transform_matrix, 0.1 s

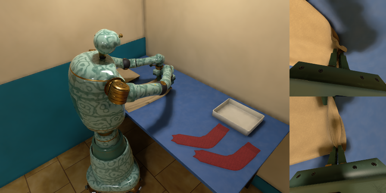R 606 71 852, 23 21 -95, 95 17 26, 5. L 591 205 847, -3 -5 -100, 97 24 -4, 8. Base. Camera -166 -1036 1778, 35 72 -61, 89 -46 -4
right matrix: -0.216 0.950 0.226 0.606 0.962 0.168 0.214 0.071 0.165 0.263 -0.951 0.852; gripper: 0.005
left matrix: -0.243 0.970 -0.026 0.591 0.969 0.241 -0.051 0.205 -0.043 -0.038 -0.998 0.847; gripper: 0.008
base: 0.000 0.000 0.000

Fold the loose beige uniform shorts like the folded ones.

right matrix: -0.217 0.948 0.231 0.599 0.964 0.171 0.206 0.070 0.155 0.267 -0.951 0.873; gripper: 0.000
left matrix: -0.234 0.971 0.048 0.583 0.971 0.236 -0.038 0.204 -0.049 0.037 -0.998 0.867; gripper: 0.004
